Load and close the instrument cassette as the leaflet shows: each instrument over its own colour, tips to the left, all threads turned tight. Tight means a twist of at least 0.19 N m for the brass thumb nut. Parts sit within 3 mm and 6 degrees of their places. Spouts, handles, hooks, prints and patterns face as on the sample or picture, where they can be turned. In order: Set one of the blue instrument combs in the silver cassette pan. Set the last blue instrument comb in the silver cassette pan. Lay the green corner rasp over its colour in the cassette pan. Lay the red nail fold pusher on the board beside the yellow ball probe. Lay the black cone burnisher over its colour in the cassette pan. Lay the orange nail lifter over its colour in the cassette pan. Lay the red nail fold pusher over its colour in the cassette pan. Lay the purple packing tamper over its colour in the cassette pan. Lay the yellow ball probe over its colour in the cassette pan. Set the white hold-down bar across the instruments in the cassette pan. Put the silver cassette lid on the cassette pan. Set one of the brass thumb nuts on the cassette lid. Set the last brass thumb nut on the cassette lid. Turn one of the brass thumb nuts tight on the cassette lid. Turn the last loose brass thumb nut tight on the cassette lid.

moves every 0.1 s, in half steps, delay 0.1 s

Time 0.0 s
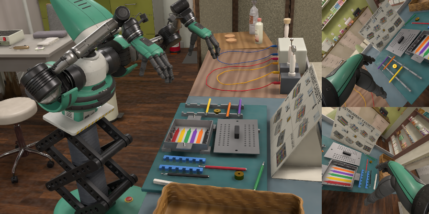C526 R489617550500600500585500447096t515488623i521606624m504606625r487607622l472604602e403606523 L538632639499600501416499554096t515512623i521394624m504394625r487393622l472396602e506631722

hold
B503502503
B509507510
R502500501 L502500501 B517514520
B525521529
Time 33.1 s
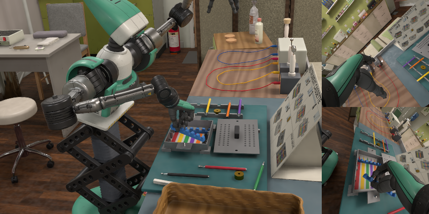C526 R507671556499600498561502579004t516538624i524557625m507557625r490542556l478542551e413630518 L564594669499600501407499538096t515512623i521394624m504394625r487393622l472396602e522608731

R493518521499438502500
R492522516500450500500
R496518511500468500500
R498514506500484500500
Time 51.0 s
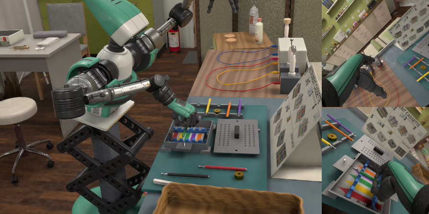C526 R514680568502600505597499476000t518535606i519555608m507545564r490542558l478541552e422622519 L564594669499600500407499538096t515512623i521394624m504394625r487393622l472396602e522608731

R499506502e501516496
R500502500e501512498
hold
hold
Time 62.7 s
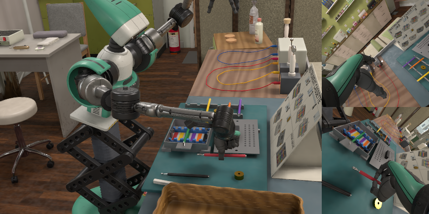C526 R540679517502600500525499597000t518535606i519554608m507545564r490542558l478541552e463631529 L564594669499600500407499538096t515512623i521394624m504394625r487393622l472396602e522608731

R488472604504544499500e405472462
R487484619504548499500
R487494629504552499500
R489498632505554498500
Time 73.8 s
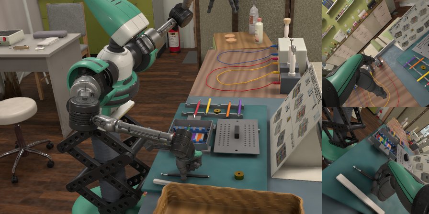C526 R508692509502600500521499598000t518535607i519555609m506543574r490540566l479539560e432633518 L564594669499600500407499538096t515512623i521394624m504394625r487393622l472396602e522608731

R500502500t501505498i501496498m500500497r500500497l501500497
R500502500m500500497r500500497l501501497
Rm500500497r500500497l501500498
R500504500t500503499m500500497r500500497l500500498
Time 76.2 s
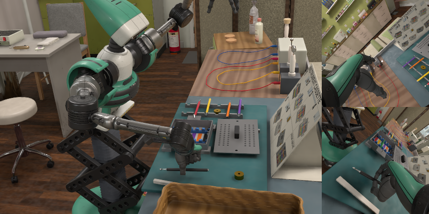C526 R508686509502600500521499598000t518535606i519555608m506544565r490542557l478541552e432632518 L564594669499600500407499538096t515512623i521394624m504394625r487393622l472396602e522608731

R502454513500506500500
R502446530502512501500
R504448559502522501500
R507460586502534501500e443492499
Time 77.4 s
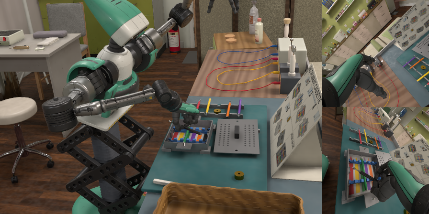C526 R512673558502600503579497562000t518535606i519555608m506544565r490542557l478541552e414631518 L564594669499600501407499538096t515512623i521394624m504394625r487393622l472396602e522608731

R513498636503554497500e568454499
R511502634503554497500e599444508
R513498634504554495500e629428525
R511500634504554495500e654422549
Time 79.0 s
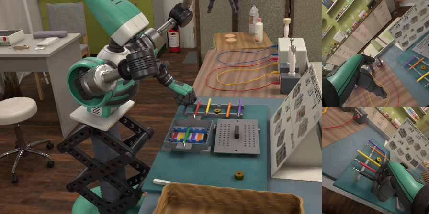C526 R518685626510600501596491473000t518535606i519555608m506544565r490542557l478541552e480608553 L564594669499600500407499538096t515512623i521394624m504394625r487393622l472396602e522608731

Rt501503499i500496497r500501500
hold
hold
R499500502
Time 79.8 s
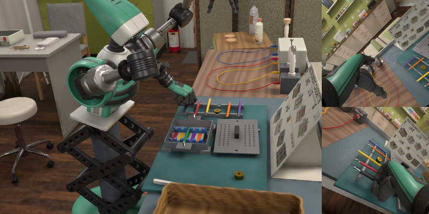C526 R518686626510599502596491473000t518535606i519554608m506544565r490542558l478541553e480609553 L564594669499600500407499538096t515512623i521394624m504394625r487393622l472396602e522608731

R499512502
R499512502
R500512500
R500510500
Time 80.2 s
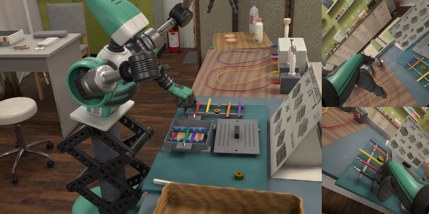C526 R518688626511599503596491473000t518535606i519554608m506544565r490542558l478541553e481611553 L564594669499600500407499538096t515512623i521394624m504394625r487393622l472396602e522608731

R500506500
R500504500
hold
hold
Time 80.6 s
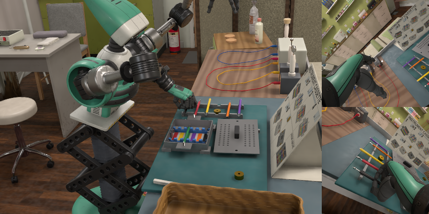C526 R518690626511599503596491473000t518535606i519554607m506544565r490542558l478541553e481611553 L564594669499600500407499538096t515512623i521394624m504394625r487393622l472396602e522608731

R498500499t500502500i500497499
Rt500501500i500499499
Rt500499500i500501500e499492504
hold
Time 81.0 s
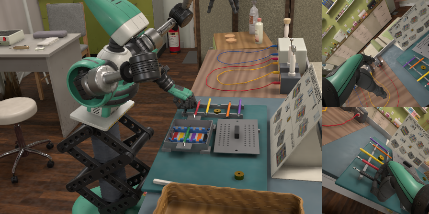C526 R518690626511599503596491473000t518535606i519555608m506544565r490542558l478541553e481611553 L564594669499600500407499538096t515512623i521394624m504394625r487393622l472396602e522608731

R500500500t500498500i500502500
Rt500497501i500502500
Rt500494502i499506500m500500501r500500501l500500501
R500498500t500496500i499507500m500499505r500498503l500499504
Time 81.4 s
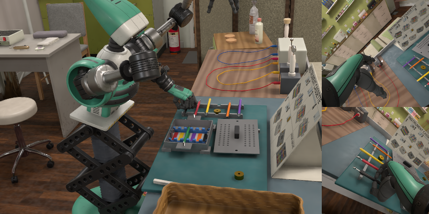C526 R518690626511599503596491473004t518532606i519557608m506544565r490542558l478541553e481610554 L564594669499600500407499538096t515512623i521394624m504394625r487393622l472396602e522608731

R500486500t500499499i499505500m500500506r500498504l500499503
R500472500m500500506r500500502l500500503
R500456500m500500505r500500502l500500502
R499446502t500501500r500500502
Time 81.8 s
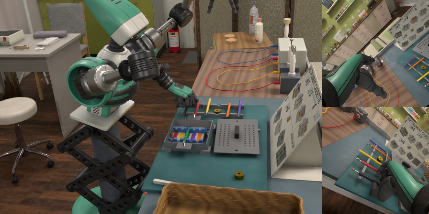C526 R518686626511599503596491473009t518530606i518563608m506544571r490541561l478541556e480609553 L564594669499600500407499538096t515512623i521394624m504394625r487393622l472396602e522608731

R499444502
R498450499r500500502l501500501
R501466498r500500502e486484497
R500484500r500500502e492488499
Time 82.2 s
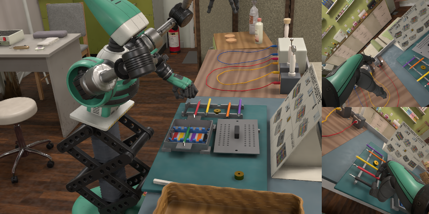C526 R518676626511599503596490473008t518530606i518564608m506543574r490541564l478540558e477606551 L564594669499600500407499538096t515512623i521394624m504394625r487393622l472396602e522608731

Rr500500502l500499501
hold
hold
hold
Rt500497505i499504506m500500505
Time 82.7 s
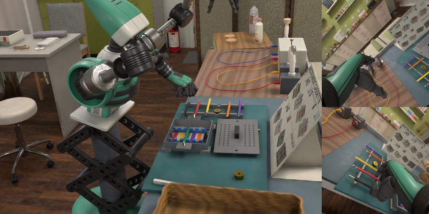C526 R518675626511599503596491473008t518530606i518564608m506543574r490541566l478539559e476604551 L564594669499600500407499538096t515512623i521394624m504394625r487393622l472396602e522608730

Rt500486514i500517515m499505523
Rt500474518i502531517m498528544
Rt498465512i507535509m498552544l501500501
Rt499471503i505521502m501552526
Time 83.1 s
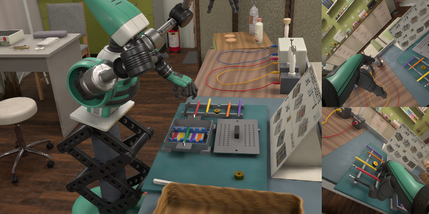C526 R518675626511599503596491473033t518517620i517582623m505549599r490541566l478539559e476604551 L564594669499600500407499538096t515512623i521394624m504394625r487393622l472396602e522608731

Rt497484498i504510498m502537507
Rt498493498m502517500
hold
hold
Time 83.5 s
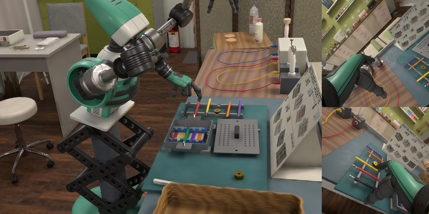C526 R518675626511599503596491473096t515489623i523605624m506604626r490541566l479539560e476604551 L564594669499600500407499538096t515512623i521394624m504394625r487393622l472396602e522608731

R500498500501498498500t500503501i500499501m500499500
R500498500500490500500t500512502i500490501m500494500
R500500500500478500500t500517501i500485501m500488500
R500500500497460501500m500488500
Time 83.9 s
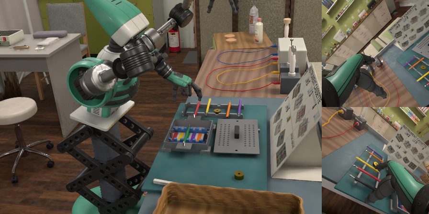C526 R518675626511599503597491477090t515495624i523599626m506602625r490541566l479539560e475604550 L564594669499600500407499538096t515512623i521394624m504394625r487393622l472396602e522608731

R499500502497446501500t500510500i501490500m500488500
R499498502499438502500t500511500i500489500m500488500e458518446
R499500502499434502500t500515500i500488500m500488500
R501500503499432502500t500512500i500489500m500488500
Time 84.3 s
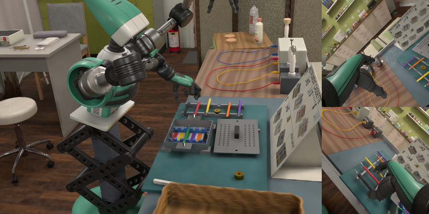C526 R518675627508600506599492514059t515511624i524583626m506586625r490541566l479539560e470608542 L564594669499600500407499538096t515512623i521394624m504394625r487393622l472396602e522608731

R501500503499432502500t500510500i500488500m500488500
R503498503499432502500t500504500i500493500
R501498503497432501500t500503499i500498499m500498499r500500499l500500499
R501500504498432499500t500499500i500498500m500498500r500499500l500499500
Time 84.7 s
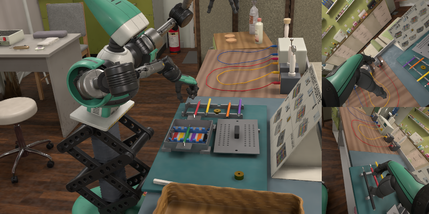C526 R518675628504600507585493553035t515522624i524571626m506573625r490541566l479539560e463612534 L564594669499600500407499538096t515512623i521394624m504394625r487393622l472396602e522608731

R501498504498432499500t500503500i500497500m500496500
R501500504498430499500
R501500503498430499500i500499500m500499500
R501500504498430499500t501507499i500497499m500497499r500500497l501501498e532544512
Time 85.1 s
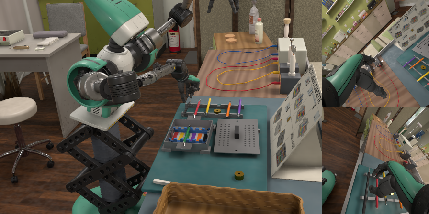C526 R518675629500600506546494589029t515524624i524569625m506569625r490540566l479538560e464619533 L564594669499600500407499538096t515512623i521394624m504394625r487393622l472396602e522608731

R501500504498430499500t500501500i500499500m500499500r500501500l500501500
R500500506496430499500t500504499i500497499m500497499r500501499l500501499
R499500504496432499500t499497501i500501501m500501501r500500501l500500501
R499500504499432497500
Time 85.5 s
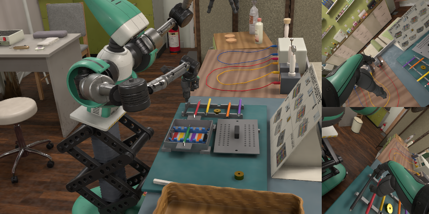C526 R519675629498600504506496600024t515527624i524567625m506567625r490540565l479539559e472628536 L564594669499600500407499538096t515512623i521394624m504394625r487393622l472396602e522608731

R499502504499432497500e544518543
R500502506499430497500
R500500506499432497500
R500502506499432497500e542508555
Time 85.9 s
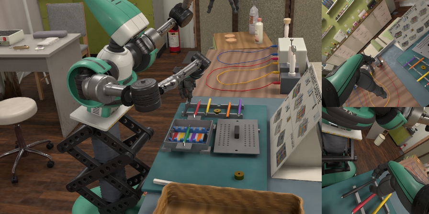C526 R518675630498600502454497589028t515525625i524568626m506568626r490540566l479539559e480632544 L564594669499600501407499538096t515512623i521394624m504394625r487393622l472396602e522608731

R499502502499432497500
R499504504499432497500
R499506504499434497500e531500556
R501510504499438497500
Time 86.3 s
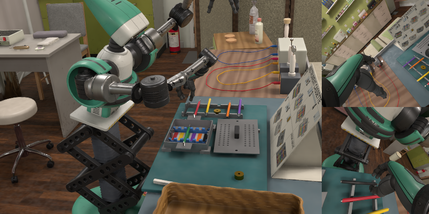C526 R518676631499600502419498558028t515525625i524568626m506568626r490540566l479539559e488634555 L564594669499600500407499538096t515512623i521394624m504394625r487393622l472396602e522608731

R501512504499444497500
R499512502501460498500
R500510500501476498500
R498506499500490500500
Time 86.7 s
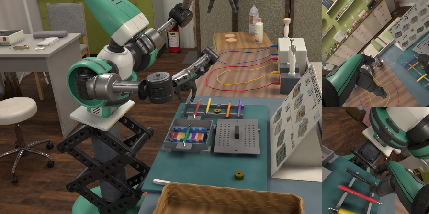C526 R519678631500600502404500527028t515525625i524568626m506568626r490540566l479539559e492635564 L564594669499600500407499538096t515512623i521394624m504394625r487393622l472396602e522608731

R498504499498496499500t500502500i500498500m500499500
Rm500498500
hold
hold
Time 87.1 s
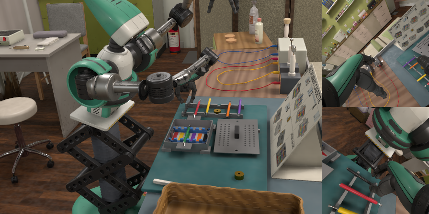C526 R518679631500600501403500524025t515526625i524566626m506567626r490540566l479539559e492635565 L564594669499600500407499538096t515512623i521394624m504394625r487393622l472396602e522608731

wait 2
R500506500500502500500
R502516501e500500500
R500526500500502500500
R499528502500502500500
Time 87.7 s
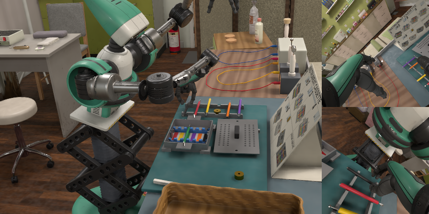C526 R519681631500600501403500525025t515527625i524566626m506567626r490540566l479539559e492636565 L564594669499600500407499538096t515512623i521394624m504394625r487393622l472396602e522608731

R500526500
R500518500t500504500i500496500m500497500
R500510500t500506500i500494500m500494500
R500506500t500506500i500493500
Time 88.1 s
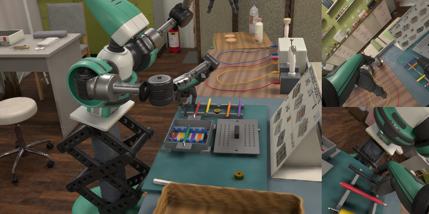C526 R519685631500600501403500526021t515529625i524564626m506565626r490540566l479539559e492638565 L564594669499600500407499538096t515512623i521394624m504394625r487393622l472396602e522608731

R500502500t500506500i500493500m500494500
Rt500506500i500493500m500494500
Rt500506499i500493499m500494499
Rt500501499i500497499m500494499
